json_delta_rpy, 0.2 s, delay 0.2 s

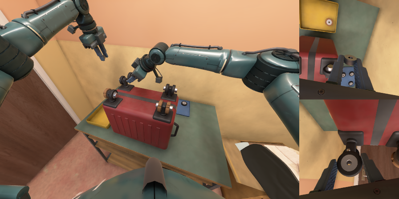R 580 109 343, 41 62 -67, -91 30 -28, 48. L 657 265 419, 27 -8 -96, 91 -30 28, 21. Base. Head 2 41. Camera 114 3 591, 76 3 -65, 3 -100 0

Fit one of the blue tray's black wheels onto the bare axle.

{"right": {"position": {"x": 4.0, "y": -0.1, "z": -13.3}, "rotation": {"roll": 0.3, "pitch": 0.0, "yaw": 0.2}, "grip": 0.35}, "left": {"grip": 0.00}}
